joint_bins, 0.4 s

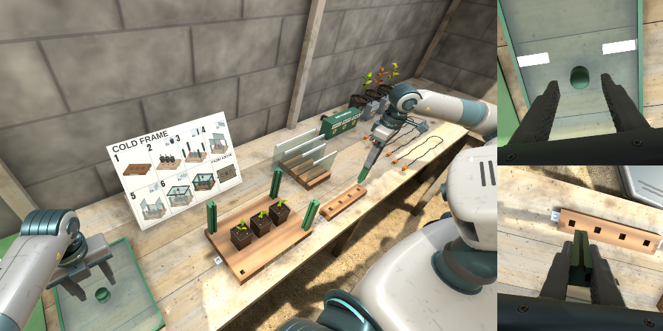R joints 123 73 -104 128 -72 98 42, 425 -384 1036, 1 0 -100, -23 97 0, 22. L joints 123 81 -123 109 -86 88 32, 477 542 928, 0 0 -100, 11 -99 0, 58. Torso joints 645. Base. Camera 74 390 1612, 62 -42 -67, -51 -86 7

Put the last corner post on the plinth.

127 101 134 135 138 117 101 0 128 128 128 128 128 128 128 115 128 128 128 128
